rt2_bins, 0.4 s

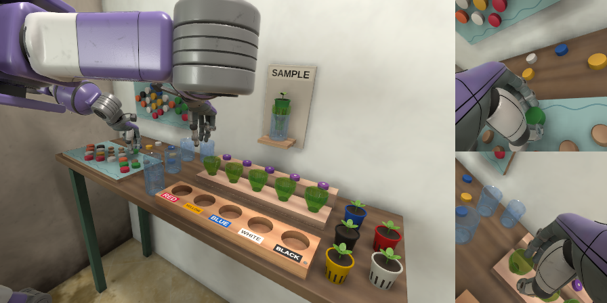R 409 -327 967, 0 -1 -100, 100 0 0, 32, tips 15 23 124, 23 71 126, 6 70 125, -10 40 66. L 507 8 848, 5 -1 -100, -96 -28 -4, 25, tips 15 -28 124, 24 -67 125, 6 -68 125, -10 -42 56. Base. Camera -195 -610 1189, 89 29 -36, 32 -95 4

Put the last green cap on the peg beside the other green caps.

0 128 128 128 128 128 128 169 128 128 128 128 128 128 128 128 128 128 128 128 99 105 129 129 135 123 229 128 128 128 128 128 128 128 128 128 128 128 128 128 128 128
